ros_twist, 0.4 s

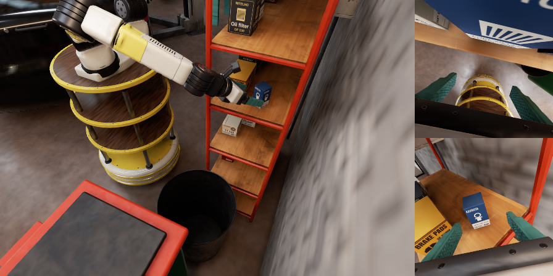R 804 -120 986, 47 69 -55, 82 -57 -2, 92. L 582 110 1148, 0 0 -100, 0 -100 0, 110. Camera 940 -801 1508, -28 60 -75, 91 42 0

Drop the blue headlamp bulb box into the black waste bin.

right_twist: {linear: {x: 0.019, y: 0.051, z: -0.008}, angular: {x: 0.05, y: -0.09, z: 0.08}}
right_gripper: {position: 0.092}
left_twist: {linear: {x: 0.000, y: 0.000, z: 0.000}, angular: {x: 0.00, y: 0.00, z: 0.00}}
left_gripper: {position: 0.110}
